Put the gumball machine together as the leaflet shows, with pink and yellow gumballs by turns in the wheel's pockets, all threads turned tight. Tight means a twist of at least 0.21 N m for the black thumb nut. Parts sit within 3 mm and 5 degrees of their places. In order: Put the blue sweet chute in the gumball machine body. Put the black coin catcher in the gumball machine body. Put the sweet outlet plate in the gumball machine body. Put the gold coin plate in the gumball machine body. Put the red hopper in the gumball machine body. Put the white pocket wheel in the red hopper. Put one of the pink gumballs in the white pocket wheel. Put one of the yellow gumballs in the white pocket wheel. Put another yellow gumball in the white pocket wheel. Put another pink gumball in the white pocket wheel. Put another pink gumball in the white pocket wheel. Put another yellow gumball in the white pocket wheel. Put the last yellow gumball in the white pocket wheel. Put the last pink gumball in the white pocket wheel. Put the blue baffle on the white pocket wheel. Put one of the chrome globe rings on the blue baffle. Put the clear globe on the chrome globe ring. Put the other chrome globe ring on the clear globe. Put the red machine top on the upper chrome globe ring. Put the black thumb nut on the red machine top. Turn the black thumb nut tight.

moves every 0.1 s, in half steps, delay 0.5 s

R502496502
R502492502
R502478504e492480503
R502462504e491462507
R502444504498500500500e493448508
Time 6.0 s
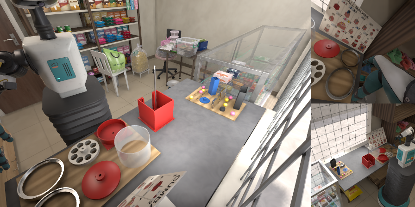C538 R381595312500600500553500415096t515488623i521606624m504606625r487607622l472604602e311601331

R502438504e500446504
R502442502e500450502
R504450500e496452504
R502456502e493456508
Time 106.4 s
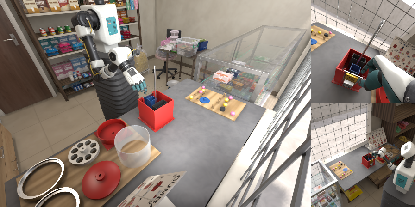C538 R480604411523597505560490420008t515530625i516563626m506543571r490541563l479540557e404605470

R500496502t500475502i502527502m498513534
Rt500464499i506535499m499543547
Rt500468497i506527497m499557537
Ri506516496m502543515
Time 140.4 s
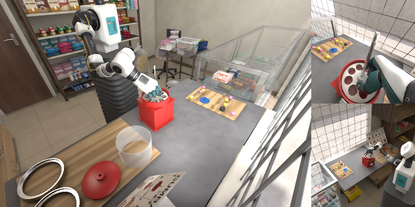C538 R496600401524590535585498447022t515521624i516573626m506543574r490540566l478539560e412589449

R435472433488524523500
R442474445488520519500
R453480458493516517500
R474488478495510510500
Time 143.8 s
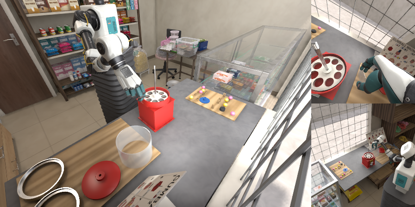C538 R477588377506598519564511424035t515522624i524572625m506572625r490540566l479539560e415578440

hold
B502500502
B506501507
B512503515
B519505524
B526506532
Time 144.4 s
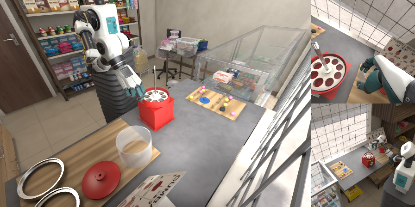C538 R477588377506598519564511424033t515523624i524571625m506571625r490540566l478539560e415578440

B532507539
B536509544
B541510550
B544511553
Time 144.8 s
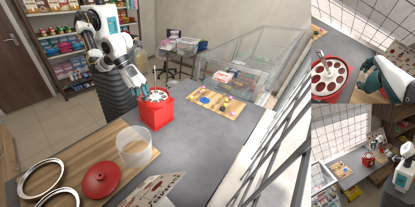C538 R484587378506598519567510426033t515523624i524571625m506571625r490540566l478539560e419578439

B545512555
B546512557
B546512558
B546512556
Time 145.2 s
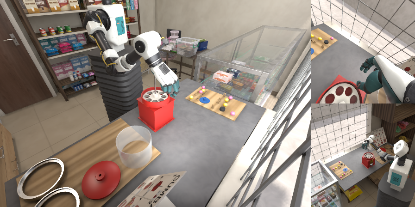C538 R517588384503598520575511435033t515523624i524571625m506571625r490540566l478539560e443578437

B544511554
B540510550
B536509545
B532508539
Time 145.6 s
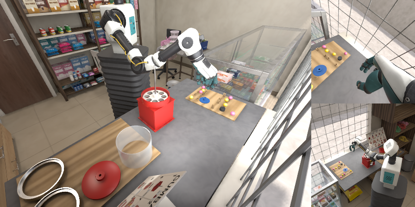C538 R561588399500598520585511448033t515523624i524571625m506571625r490540566l478539560e478578439

B527506533
B521505526
B514503518
B507501509
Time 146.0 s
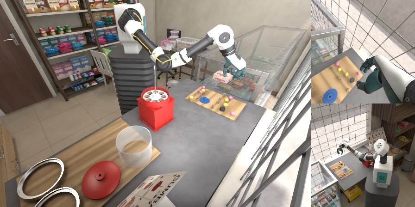C538 R600588419497598520592511462033t515523624i524571625m506571625r490540566l478539560e511578446

hold
hold
hold
hold
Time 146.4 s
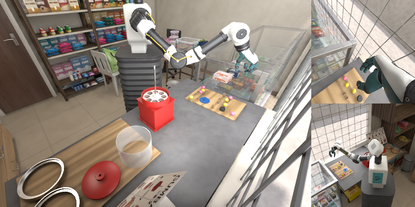C538 R620588434495598520595511470033t515523624i524571625m506571625r490540566l478539560e532578453

hold
hold
hold
hold
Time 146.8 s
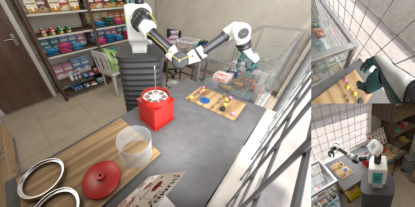C538 R621587435495598520595511471033t515523624i524571625m506571625r490540566l478539560e535578454

hold
hold
R498500500
R493518487498508500500
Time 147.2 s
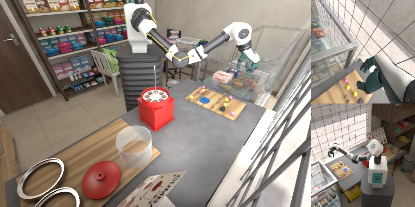C538 R622588435495598520595511471033t515523624i524571625m506571625r490540566l478539560e535578454

R486538469496516500500
R480560452494524500500
R478570444492528497500
R476576442492530497500
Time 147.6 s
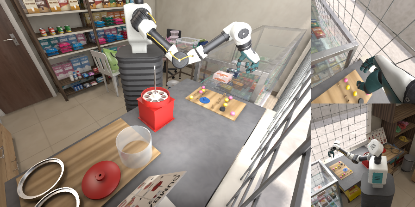C538 R621588435495598520595511471033t515523624i524571625m506571625r490540566l478539560e535578454

R474574442492530497500
R474576442492530497500
R472576442492530497500
R472576442492530497500
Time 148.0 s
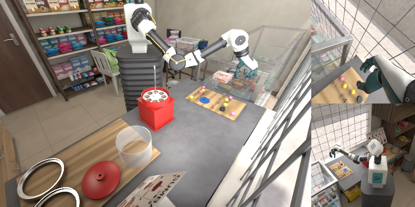C538 R619597428497598517591510460033t515523624i524571625m506571625r490540566l478539560e531581452

R472572444492530497500
R476562452492526497500
R479546464494518496500
R487526481496510498500
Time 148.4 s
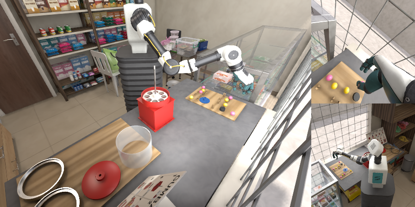C538 R615612416502599513581506442033t515523624i524571625m506571625r490540566l478539560e522587449

hold
hold
hold
hold
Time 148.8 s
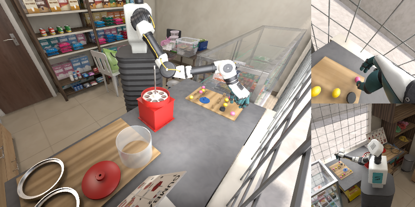C538 R610626405505600507569502427033t515523624i524571625m506571625r490540566l478539560e517591448

hold
R496514502
R496534502
R496544504500502500500
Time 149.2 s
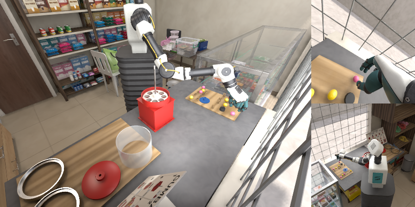C538 R609629403506600506567501425033t515523624i524571625m506571625r490540566l478539560e515591448

R498538502
R498532502
R498528502
R498516504
R498506502
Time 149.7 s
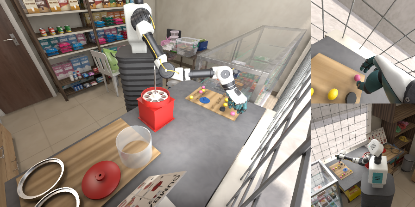C538 R609634403506600506567501426033t515523624i524571625m506571625r490540566l478539560e515592449

hold
Rt500504500i500495500m501496500
hold
Rt500504500i500495500m500496500
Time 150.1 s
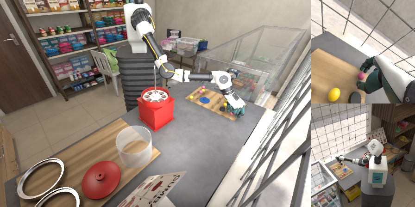C538 R609641403506600506566501425033t515523624i524571625m506571625r490540566l478539560e516593451

Rt500504500i500495500m500495500
Ri500495500
Rt500503500i500495500m500495500
Rt500499500i500500499m500495500
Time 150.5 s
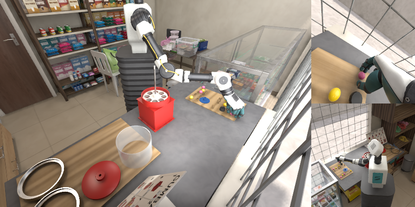C538 R609641403506600506566501425029t515524624i524568625m506570625r490540566l478539560e516593451

Ri500501500m500495500
Rt500503500i500497500m500500499r500500499
Rm500501499l501500499
Rr500500498
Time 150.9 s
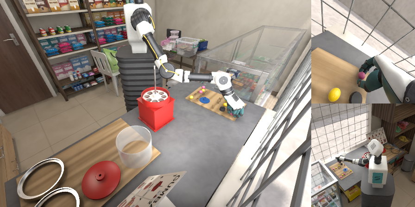C538 R609641403506600506566501425021t515528624i524563626m507564625r490540566l478539560e516593451

Ri499498499l500500499
Rl500500499
hold
hold
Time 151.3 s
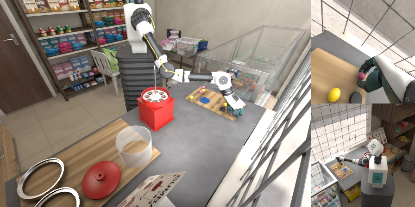C538 R609641403506600506566501425020t515527625i524562626m507562625r490540566l478539560e516593451

R498470502
R498442502
R498418494504500500500
R495410486510500503500
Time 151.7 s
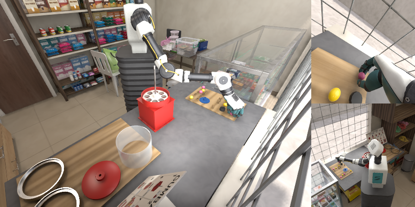C538 R609641403506600506566501425020t515527625i524562626m507563625r490540564l479539558e516593451

R489400461512502503500
R484398445514502505500
R479396430516502503500
R476396428516502503500
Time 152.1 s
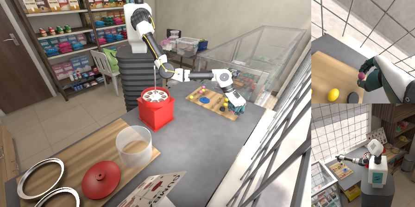C538 R609635403506600506566500425020t515527625i524562626m507563625r490540564l479539558e515593450

R471396430514504501500
R471396434514502499500
R472408444514502499500
R476424454510502499500
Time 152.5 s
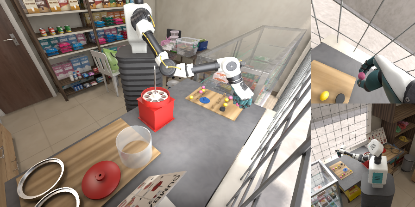C538 R607616395504599514565508425020t514528625i524562626m507563625r490540564l479539558e517585441

R486456477506502498500
R492480493
hold
hold
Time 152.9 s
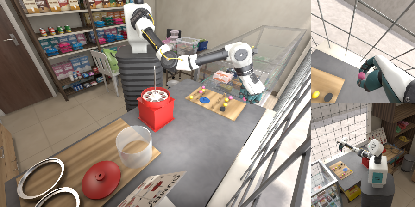C538 R602595380504597526564517425020t514528625i524562626m507563625r490540564l479539558e519568429

hold
B499502497
B498507488
B495515474
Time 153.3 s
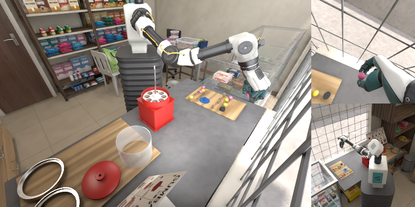C538 R600590376505596528563519425020t514528625i524562626m507563625r490540564l479539558e520564428

B493523461
B491530449
R493492508 B490536438
B488540431
B488543426
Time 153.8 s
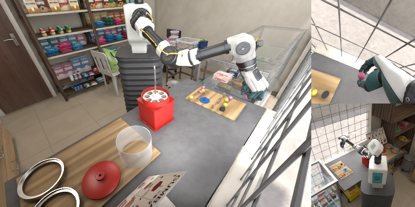C538 R596590375505596528561519424020t514528625i524562626m507563625r490540564l479539558e518564428

B488545422
B488544423
B488542426
B488540431
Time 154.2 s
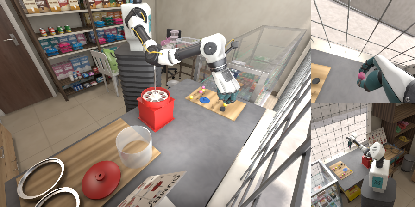C538 R565589371510596527549519415020t514528625i524562626m507563625r490540564l479539558e499564435

B490535440
B491529450
B493522461
B495515475
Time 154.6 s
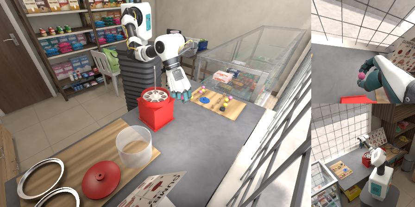C538 R522589374516596524528519406020t514528625i524562626m507563625r490540564l479539558e472564450

B498507489
hold
hold
hold
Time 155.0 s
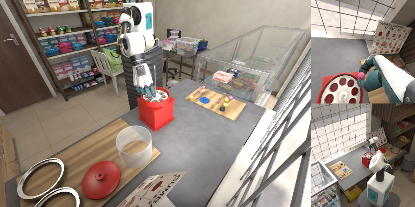C538 R488589384520596521511519402020t514528625i524562626m507563625r490540564l479539558e450564470

hold
hold
hold
hold
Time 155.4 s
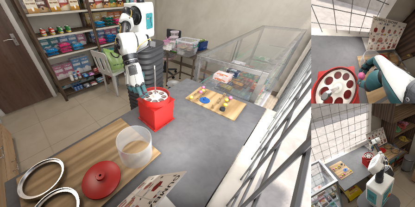C538 R485590384520596521509519402020t514528625i524562626m507563625r490540564l479539558e449563472

hold
hold
hold
R502502522494504506500
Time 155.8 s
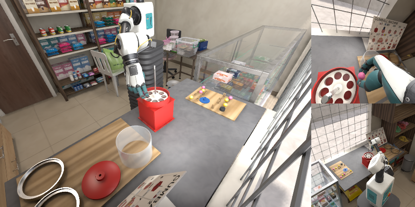C538 R485590384520596520509519402020t514528625i524562626m507563625r490540564l479539558e449564472

R503508544487510511500
R503518566481514517500
R502518576479516516500
R502518572481514513500
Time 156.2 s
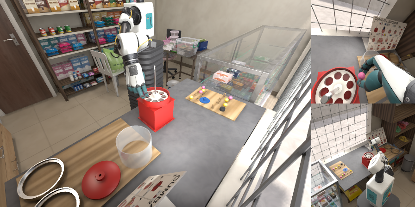C538 R485590384520596521509519402020t514528625i524562626m507563625r490540564l479539558e449564472

R501514560483512509500
R501508534
R501502514
R502498502500500500500
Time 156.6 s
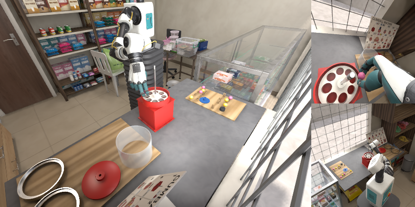C538 R485593394512599508500508400020t514528625i524562626m507563625r490540564l479539558e437573478

hold
hold
hold
R500510504
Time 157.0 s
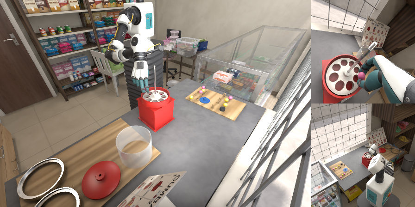C538 R485596402508600499494500400020t514528625i524562626m507563625r490540564l479539558e430577482

R500524502
R500532502
R502528502500498498500t501502499i500499500
R502516502t500501500
R500506502500500500500t500499500i500501500m500501500
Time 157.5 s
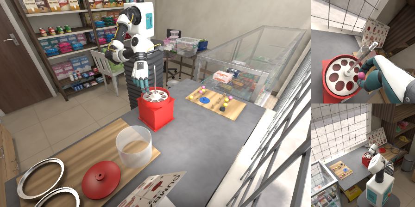C538 R485596401508600499494500400020t514528625i524562626m507563625r490540564l479539558e430577482

Rt500497500i500503500m500504500
Rt500496500i500504500m500505500
Rt500497500i500505500m500503500
Rt500499500r500500501l500500501
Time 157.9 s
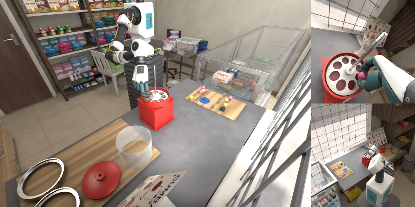C538 R486601401509600500494500400020t515528625i524562626m507563625r490540564l479539558e430579483

Rt500501500i500501500
Rt501502500r500500501l500500501
Rr500500501
Rl500500501
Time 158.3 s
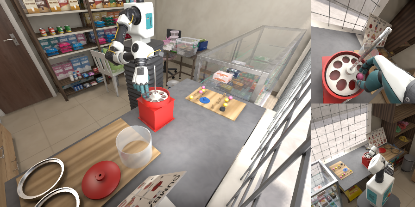C538 R485603401509600500494500400026t514525625i524565626m507566625r490540564l479539558e430579484

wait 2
R500468504
R501444508498498500500
R506442531498496502500
R511466559498492506500
R526486584500488506500
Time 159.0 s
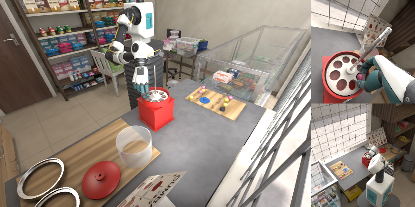C538 R485603401509600500494500400027t515525625i524568626m507567625r490540566l478539560e430579484

R545496594500482504500t500497500i500503500m500503501
R570502584502474498500
R591506569502470494500m500503500
R602510554503468490500
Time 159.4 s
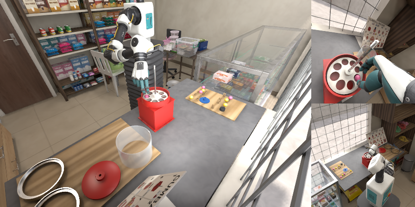C538 R486595403509600499496499400027t515526625i524568626m507567625r490540566l478539560e428576482

R604516550503468490500
R601528548505468492500
R596536550505470492500
R594542551506472494500
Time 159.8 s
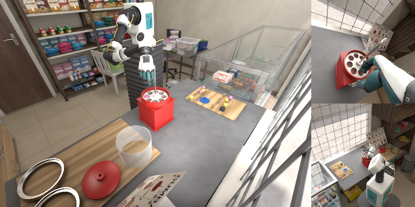C538 R494594420506600499507499400031t515524625i524570626m507570626r490540566l478539560e428581486

R594542551504472494500
R594540551504472494500
R594538551504472494500
R596538552502472494500
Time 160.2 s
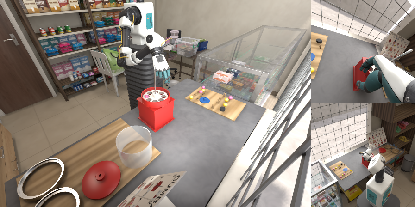C538 R514598430512599503529500404033t515523625i524571626m507571625r490540566l478539560e447593494

R596538552502472494500
R594538553502472494500
R594536553502474494500
R592538553502474494500
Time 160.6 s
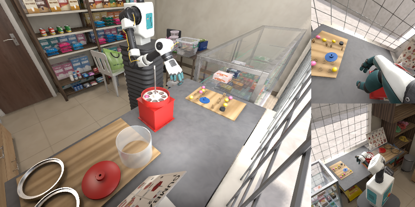C538 R532607439514599510547502412033t515523625i524571626m507571625r490540566l478539560e464599504

R594538555502474496500
R592538555500474496500
R592534555500474496500
R578530548500478494500
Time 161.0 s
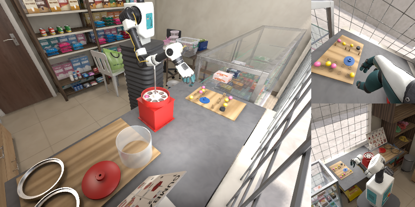C538 R552615449515598515563502422033t515523625i524571626m507571625r490540566l478539560e478600513

R563522541500482496500
R534512525
hold
hold
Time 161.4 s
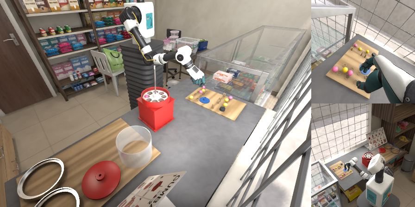C538 R570623460514597520576502435033t515523625i524571626m507571625r490540566l478539560e490597520

R498498502500500498500
hold
hold
hold
